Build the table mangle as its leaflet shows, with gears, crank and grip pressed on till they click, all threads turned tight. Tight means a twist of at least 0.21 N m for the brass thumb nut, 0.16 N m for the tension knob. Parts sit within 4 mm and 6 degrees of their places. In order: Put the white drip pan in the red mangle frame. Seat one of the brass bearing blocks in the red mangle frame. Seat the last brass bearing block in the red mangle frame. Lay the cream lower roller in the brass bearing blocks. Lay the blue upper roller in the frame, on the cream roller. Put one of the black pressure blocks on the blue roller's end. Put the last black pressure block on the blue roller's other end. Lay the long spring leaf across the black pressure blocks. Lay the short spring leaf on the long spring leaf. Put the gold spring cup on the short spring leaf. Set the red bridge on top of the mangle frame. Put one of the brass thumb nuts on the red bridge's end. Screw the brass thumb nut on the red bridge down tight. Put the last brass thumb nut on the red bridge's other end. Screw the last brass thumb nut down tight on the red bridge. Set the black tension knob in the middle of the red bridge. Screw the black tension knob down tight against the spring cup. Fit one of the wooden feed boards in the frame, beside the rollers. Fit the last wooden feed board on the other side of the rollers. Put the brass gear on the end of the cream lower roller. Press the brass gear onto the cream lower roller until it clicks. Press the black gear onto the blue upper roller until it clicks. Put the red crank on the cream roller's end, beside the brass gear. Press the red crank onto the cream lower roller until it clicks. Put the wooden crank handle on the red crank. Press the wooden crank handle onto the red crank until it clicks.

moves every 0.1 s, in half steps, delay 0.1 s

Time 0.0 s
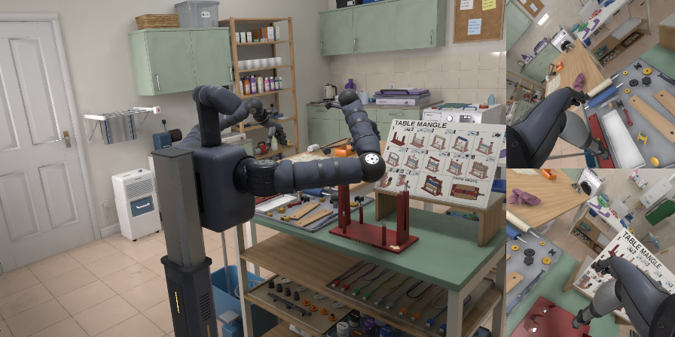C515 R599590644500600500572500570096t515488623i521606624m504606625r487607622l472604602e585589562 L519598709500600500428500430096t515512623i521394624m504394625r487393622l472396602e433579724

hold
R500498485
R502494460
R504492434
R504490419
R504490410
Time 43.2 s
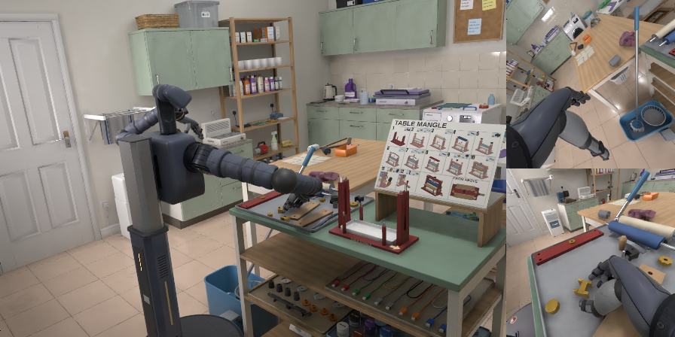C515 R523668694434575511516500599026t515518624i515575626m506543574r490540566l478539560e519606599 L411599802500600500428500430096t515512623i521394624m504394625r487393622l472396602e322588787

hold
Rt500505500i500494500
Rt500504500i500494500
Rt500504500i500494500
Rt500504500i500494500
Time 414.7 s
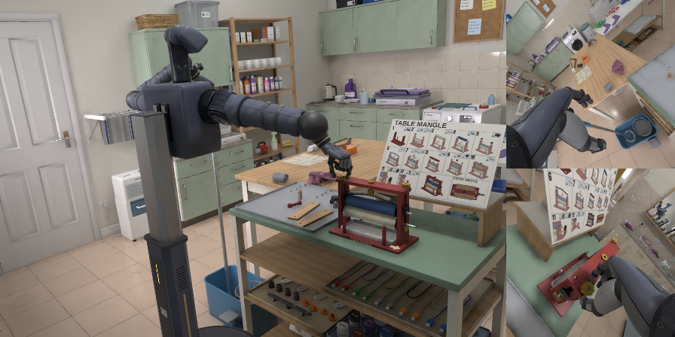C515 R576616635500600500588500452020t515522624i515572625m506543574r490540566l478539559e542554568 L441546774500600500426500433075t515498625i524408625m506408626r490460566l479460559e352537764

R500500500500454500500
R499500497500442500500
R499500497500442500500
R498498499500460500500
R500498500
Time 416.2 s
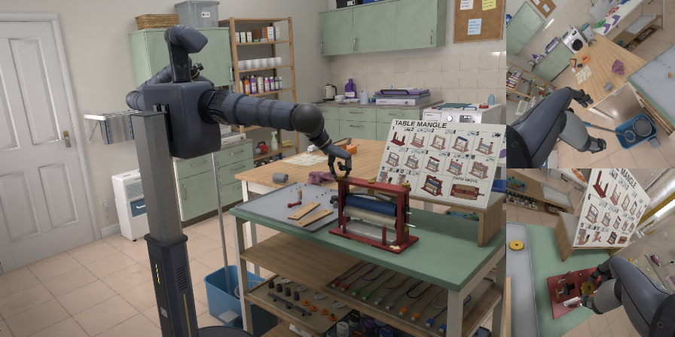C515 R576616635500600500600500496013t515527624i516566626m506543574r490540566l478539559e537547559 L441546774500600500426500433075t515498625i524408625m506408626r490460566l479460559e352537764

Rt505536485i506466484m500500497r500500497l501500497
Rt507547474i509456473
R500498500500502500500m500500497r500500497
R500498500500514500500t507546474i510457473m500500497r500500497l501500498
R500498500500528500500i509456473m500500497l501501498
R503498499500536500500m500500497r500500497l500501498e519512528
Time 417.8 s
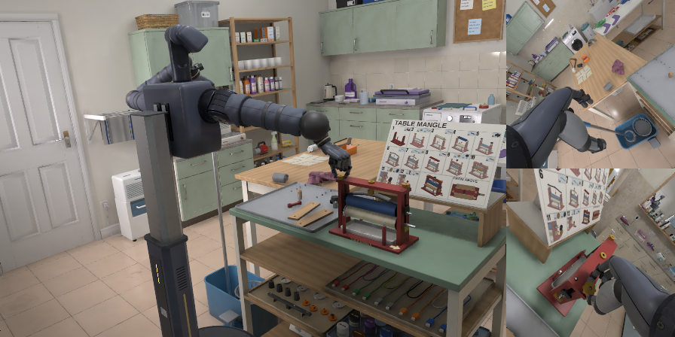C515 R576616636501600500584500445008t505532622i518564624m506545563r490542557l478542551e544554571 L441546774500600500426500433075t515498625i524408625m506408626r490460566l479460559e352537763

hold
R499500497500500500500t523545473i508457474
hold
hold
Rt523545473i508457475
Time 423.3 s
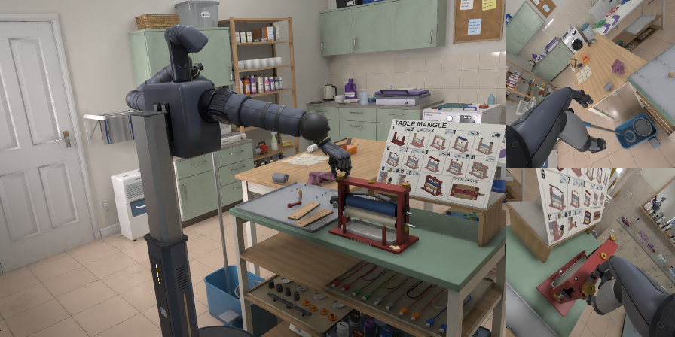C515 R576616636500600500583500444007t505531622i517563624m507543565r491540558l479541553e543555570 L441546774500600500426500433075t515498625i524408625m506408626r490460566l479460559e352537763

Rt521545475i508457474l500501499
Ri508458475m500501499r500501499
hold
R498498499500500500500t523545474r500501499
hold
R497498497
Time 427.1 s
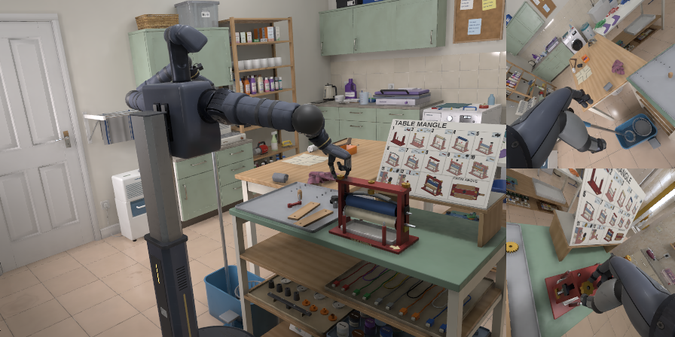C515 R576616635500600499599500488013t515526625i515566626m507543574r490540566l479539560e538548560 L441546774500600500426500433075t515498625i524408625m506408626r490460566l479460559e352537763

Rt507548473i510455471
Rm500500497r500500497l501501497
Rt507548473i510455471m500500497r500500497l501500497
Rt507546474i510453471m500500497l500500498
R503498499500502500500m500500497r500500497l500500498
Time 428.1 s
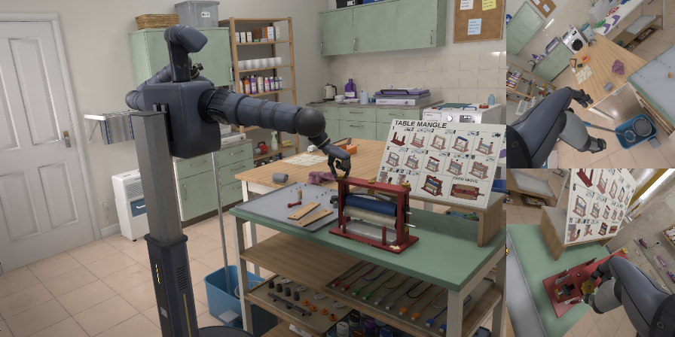C515 R576616635500600500596500472008t512531623i516565625m507544566r491541558l479540553e540551564 L440546774500600500426500433075t515498625i524408625m506408626r490460566l479460559e352537763

R502498496500538500500
R502498496499538502500t515545474i510453471m500501499r499501499l500501499
R500498496497538501500
R498498495498526499500e511504520
Rt521544474i509454472m500501499r500501499
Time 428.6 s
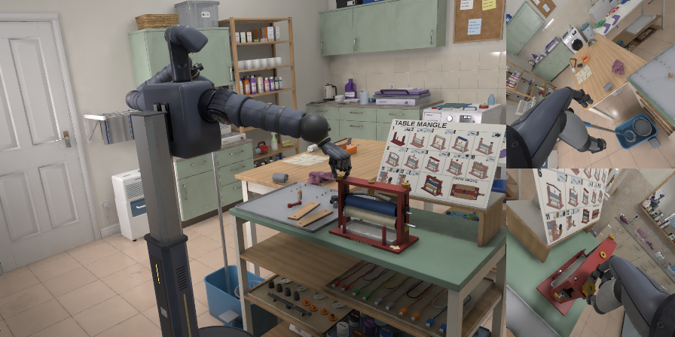C515 R576616636500600500581500442007t505532622i517564625m507544563r490542556l478541551e544557571 L441546774500600500426500433075t515498625i524408625m506408626r490460566l479460559e352537763

hold
hold
R499498497500500500500t523545474
hold
Rt524545473
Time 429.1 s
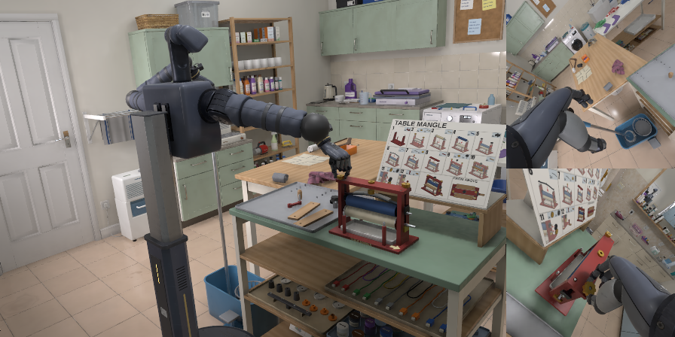C515 R576616636501600500579499439008t504532622i517564625m507545563r490543556l478542551e544556572 L441546774500600500426500433075t515498625i524408625m506408626r490460566l479460559e352537763

hold
R500500500500500500500t524545472i509455473
hold
hold
hold
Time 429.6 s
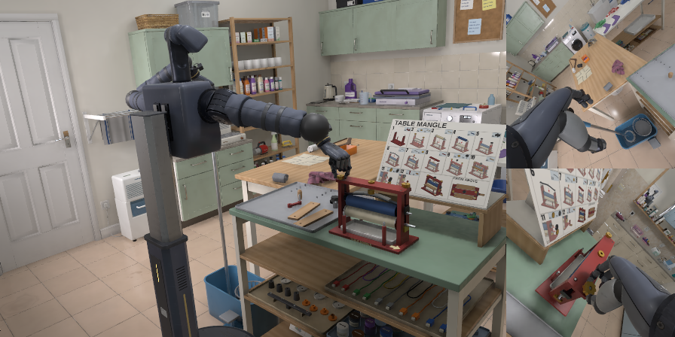C515 R576616636501600500580499440008t505532622i517565625m507545563r490543556l478542551e544556572 L441546774500600500426500433075t515498625i524408625m506408626r490460566l479460559e352537763

hold
Rt515528489i503471488
Rt502503500i500497500
Rt500499500i499502500
R500500500t501498500i499503500
Rt501497500i499504500
Rt504491500i500507500m500499502r500499502l500499501
Rt508491501i499509500m500498506r500499504l500499504
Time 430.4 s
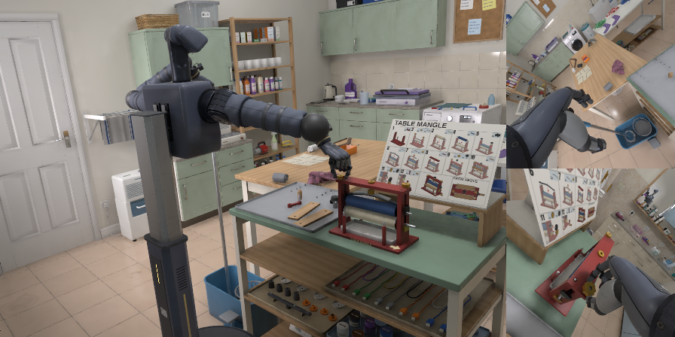C515 R576616636501600500579499439013t505528623i517568625m507545563r490543556l478542551e544556572 L441546774500600500426500433075t515498625i524408625m506408626r490460566l479460559e352537763

Rt508494501i499505500m500498507r500498507l500499503
Rt506499501i499500500m499499507l501499505
Ri499497500m499500506r500500503
Ri499497500r500500502l500500503
Rt501501500r500500502l500500502
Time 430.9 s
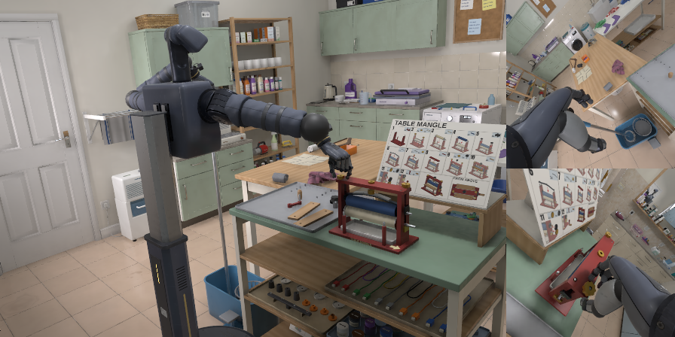C515 R576616636501600500579499439022t514521624i516573625m506543572r490541563l478540556e544556572 L441546774500600500426500433075t515498625i524408625m506408626r490460566l479460559e352537763

Rr500500502
Rr500500502
Rl501500501
hold
R500500500500498500500
R499498497499470502500l500499501
R498498495498436504500
R498498495499418502500
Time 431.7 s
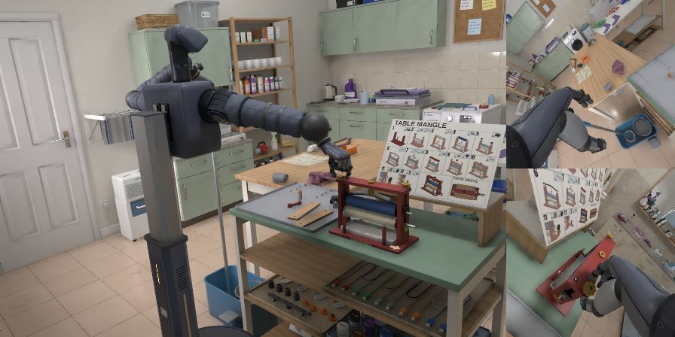C515 R576616636501600500584499446021t515522624i515572625m506543573r490541566l479539559e543555570 L441546774500600500426500433075t515498625i524408625m506408626r490460566l479460559e352537763

R500498496500412500500
R499498497502410501500
R500498500502412501500
R499500502502412501500
R500500500502414501500
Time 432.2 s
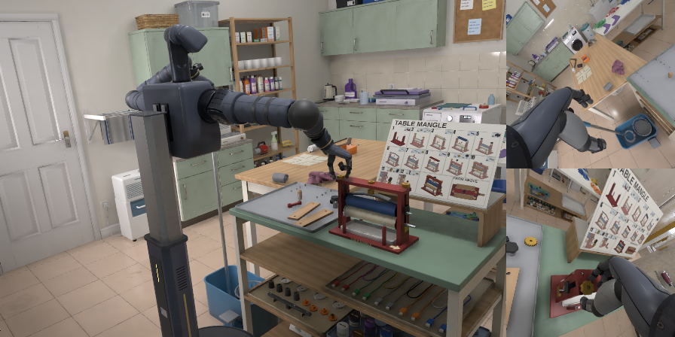C515 R576616635500600499597501522021t515522624i515572625m506543573r490540566l478539560e534542555 L441546774500600500426500433075t515498625i524408625m506408626r490460566l479460559e352537763

R502500501503444499500
R502498501503480499500
hold
hold
R500500500500496500500t501502500i500497500
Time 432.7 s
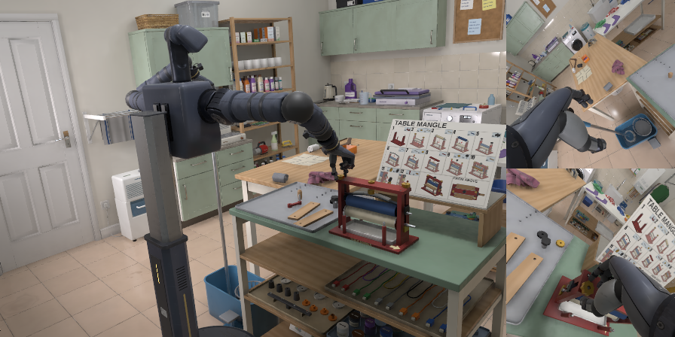C515 R576616635500600499580500560021t515522624i515572625m506543573r490540566l478539560e530537551 L441546774500600500426500433075t515498625i524408625m506408626r490460566l479460559e352537763

R501500498500494500500t501504500i500495500
R501500498500498500500
R500500500500504500500t500504500i500495500
Rt500503500i500495500
R499500502500502500500t500503500i500495500
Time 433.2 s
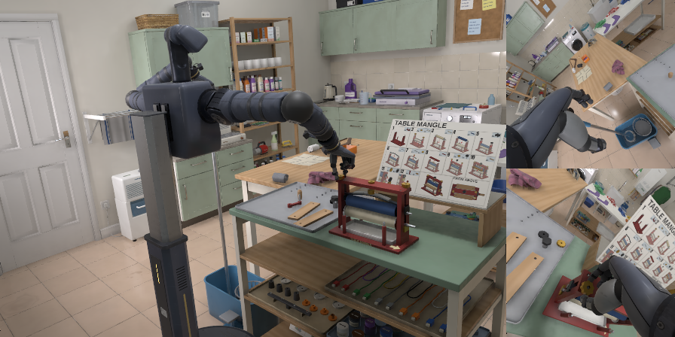C515 R576616635500600499580500561015t515525624i515568626m506543573r490540566l478539560e530537551 L441546774500600500426500433075t515498625i524408625m506408626r490460566l479460559e352537763

R500500500t500503500i500500499
Rt501517495i502482494m500500499r500500499l500501499
Rt504534486i506465484m500500497r500500497l501500497
Rt506546475i510455473l501500497
Rm500500497r500500497l501501497
Ri510455472m500500497r500500497l501501497
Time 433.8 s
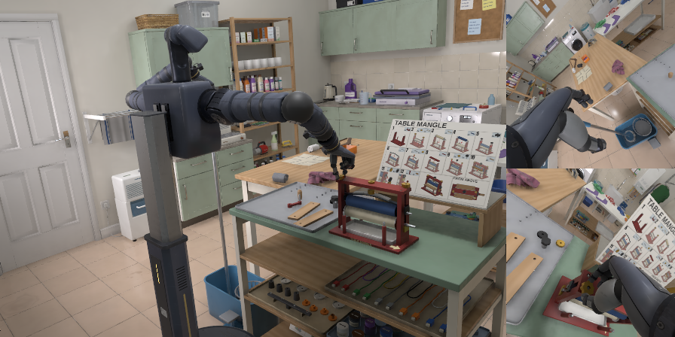C515 R576616635500600499580500560010t515529624i515564625m506543571r490540563l479539557e530537551 L441546774500600500426500433075t515498625i524408625m506408626r490460566l479460559e352537763

R500500500500508500500m500500497
R500500500500522500500m500500497r500500497l500500498
R502500501500534500500
R502500501500538500500m500500497r500501497l500500498
R503498499500538500500
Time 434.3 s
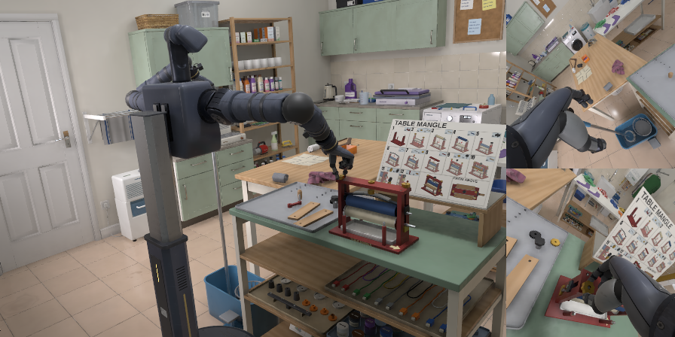C515 R576616635500600500588500548009t512531623i516565625m506543567r490540560l479540554e531538552 L440546774500600500426500433075t515498625i524408625m506408626r490460566l479460559e352537763

R503498499500538500500
R503498497498538499500t513543476m500501498r500501498l500501499
R503498497498538499500
R502498494498528499500t518543476l500501499
R502498494500514500500m500501499r499501499l500501499
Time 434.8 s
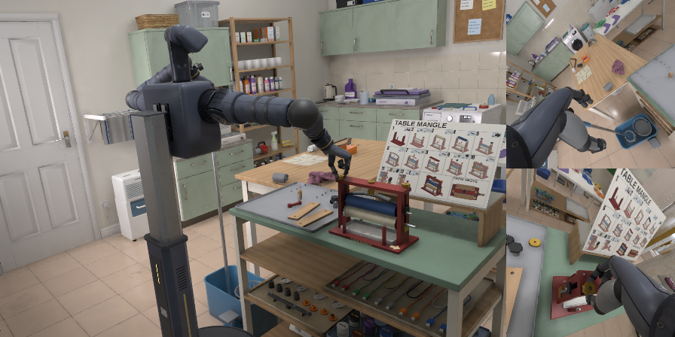C515 R576616636500600500599500516008t505531622i517564625m506544564r490542557l478541552e535543556 L441546774500600500426500433075t515498625i524408625m506408626r490460566l479460559e352537763

Rt521543476
hold
Rt522544474i508456473r500501500
R501500498500500500500
hold
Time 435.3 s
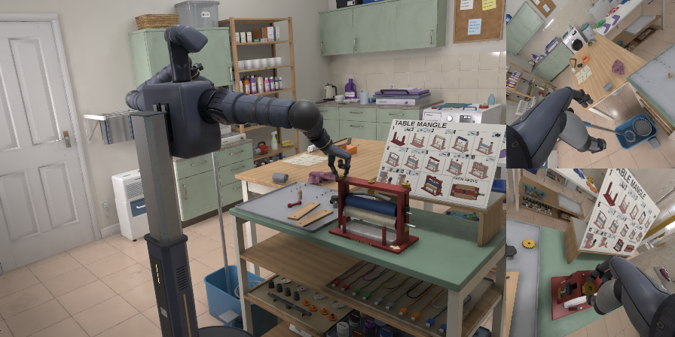C515 R576616636500600501599500510008t505531622i517564625m506545563r490543556l478542551e535544557 L441546774500600500426500433075t515498625i524408625m506408626r490460566l479460559e352537763

Rt523544474
hold
R500500500500500500500t524544473i508456474
hold
hold
hold
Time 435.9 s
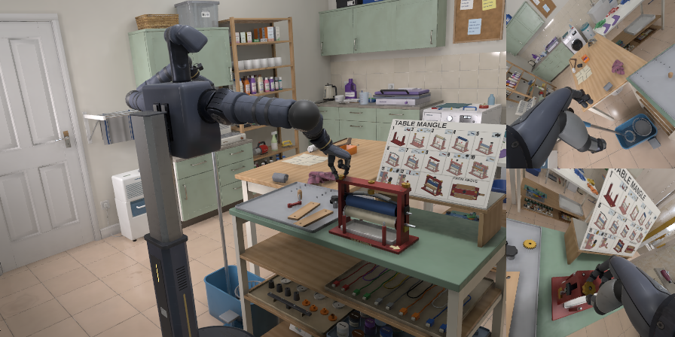C515 R576616636501600501599499512008t506531622i517564625m506545563r490543556l478542551e535544556 L441546774500600500426500433075t515498625i524408625m506408626r490460566l479460559e352537763

Rt518533486i505465484
Rt506510498i500489497
Rt500499500i500501500
Rt501499500i501503500
Rt502498500i501504500
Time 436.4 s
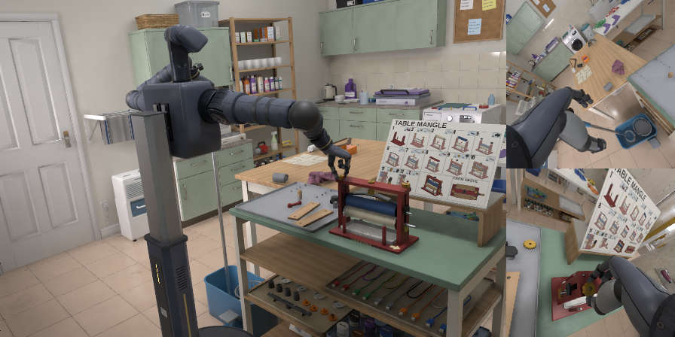C515 R576616636501600501599499512011t504529623i517565625m506545563r490543556l478542551e535544556 L441546774500600500426500433075t515498625i524408625m506408626r490460566l479460559e352537763

Rt502496500i500505500m500500501
R500500500t506491501i498508500m500499505r500500503l500499501
Rt507493501i498506500m500499506r500498506l501498505
Rt507497501i498501500m500500506r500496505l500498504
Ri499498500m500500506r500498505l500500504
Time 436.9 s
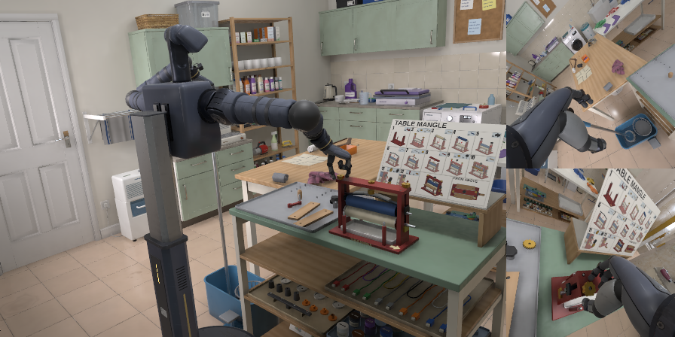C515 R576616636501600501599499511023t511521624i516574625m506544568r490542560l478540554e535544556 L441546774500600500426500433075t515498625i524408625m506408626r490460566l479460559e352537763

Rm500499505r500501503l501499504
Rr500501503l501499504
Rt501500500m500500502r500500502
hold
Rr500499501
R500500500500496500500
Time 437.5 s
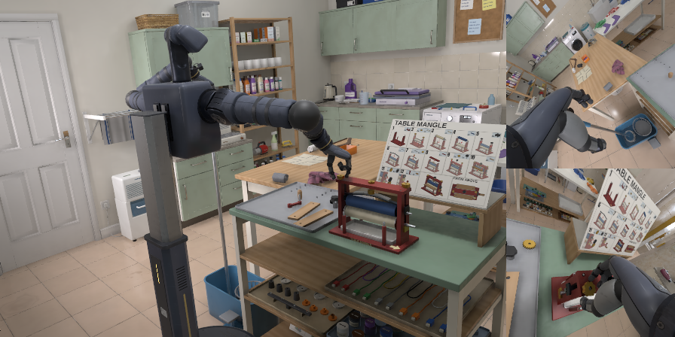C515 R576616636501600501599499511021t515521624i515572625m506544574r490541565l479539559e535544556 L441546774500600500426500433075t515498625i524408625m506408626r490460566l479460559e352537763

R502498496497472501500
R501498494497444501500
R501498494497432501500
R500500496500436500500
R501498498502462501500
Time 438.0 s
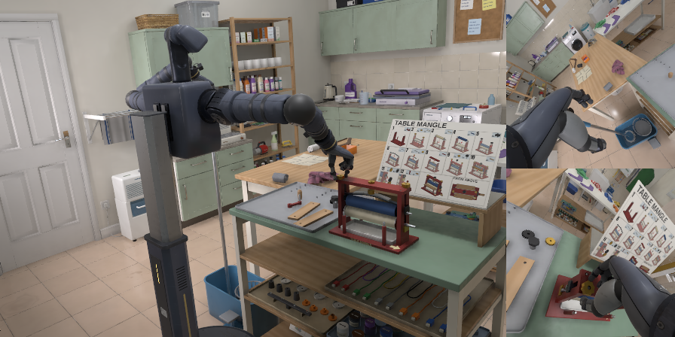C515 R576616635500600499587501549021t515521624i515572625m506544574r490540566l479539559e531539552 L441546774500600500426500433075t515498625i524408625m506408626r490460566l479460559e352537763

R502498501502486501500
R501500503
hold
Rt500504500i499496500
R499500497500498500500
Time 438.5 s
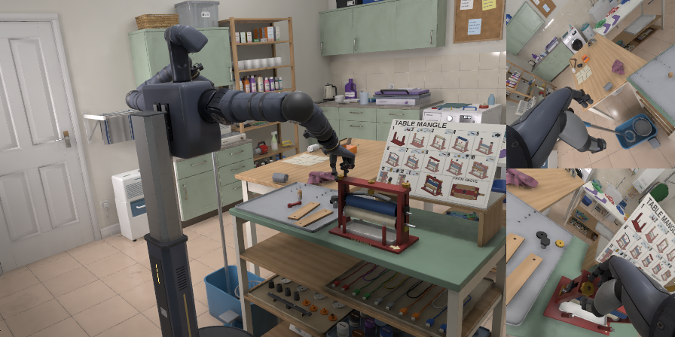C515 R576616635500600500581500559021t515521624i515572625m506544574r490540566l479539559e530537551 L441546774500600500426500433075t515498625i524408625m506408626r490460566l479460559e352537763

R498500499500496500500t500504500i500496500
R500500500500500500500t500503500i500496500
R502500501500504500500t500503500i500496500
Rt500503500i500496500
Rt500499500i500495500
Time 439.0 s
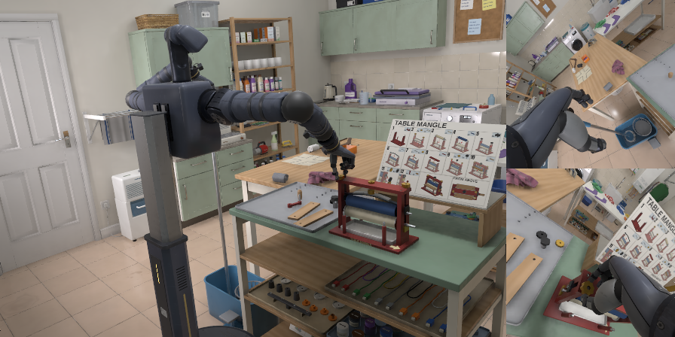C515 R576616635500600500581500559014t515526624i515566625m506544574r490540566l479539559e530537551 L441546774500600500426500433075t515498625i524408625m506408626r490460566l479460559e352537763

Rt501511497i502489497m500500499
Rt503530489i505472488m500500497r500500497l500501498
Rt506545477i509459475l501500497
Rt506546475i508457473m500500497r500500497l501501497
R497498501500504500500t507546474i508457473m500500497r500500497l501501498
R497498501500516500500t507546475m500500497r500500497l501500498
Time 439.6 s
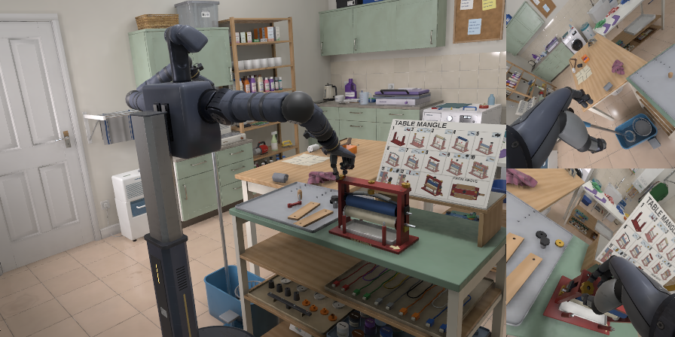C515 R576616635500600500581500558010t515529623i516564625m506544571r490540563l479540556e530537551 L441546774500600500426500433075t515498625i524408625m506408626r490460566l479460559e352537763

R499500502500530500500t507544476m500500497r500500497l500500498
R502498501500536500500m500500497r500500497l500500498
R503498499498538499500
R503498499499538497500t511544476m500500497r500501498l500501498
R501498498501536498500
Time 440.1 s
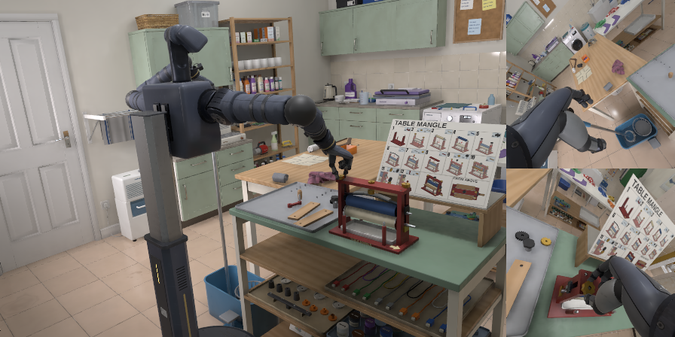C515 R576616635500600500594500533008t509531623i516564625m506544566r490540559l479540553e532540553 L441546774500600500426500433075t515498625i524408625m506408626r490460566l479460559e352537763

R502498496500536500500t515544476m500501497r500501498l500501498
R502498496497534501500
R502498496498522499500t519543475r500501499l500501499
hold
Rt523544475r499502499
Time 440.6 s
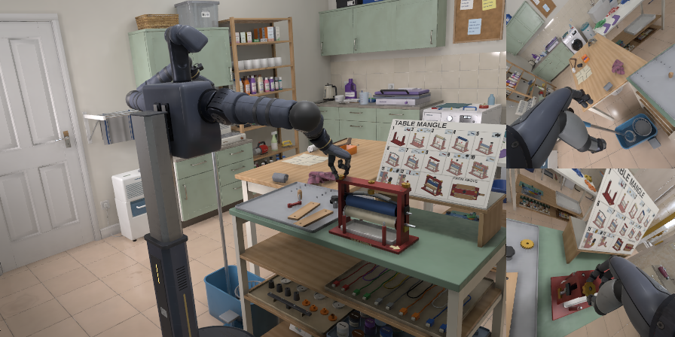C515 R576616636501600500600499508008t504531622i518563624m506545563r490541557l478542551e535545557 L441546774500600500426500433075t515498625i524408625m506408626r490460566l479460559e352537763

hold
R499500497500500500500
Rt524544474i508458474
hold
hold
R500500500500500500500
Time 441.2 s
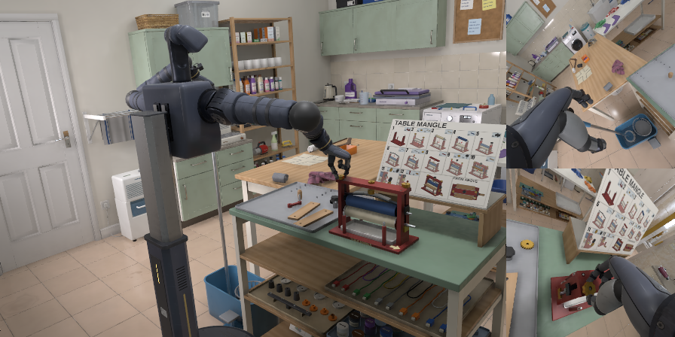C515 R576616636501600501600499509008t505531622i517563624m506545563r490543556l478542551e535545557 L441546774500600500426500433075t515498625i524408625m506408626r490460566l479460559e352537763

hold
Rt524545473i508458475
hold
Rt522543477i507459477
Rt512520494i502481493
Rt500499500i500501500
Rt500498500i499502500
Rt501497500i499503500
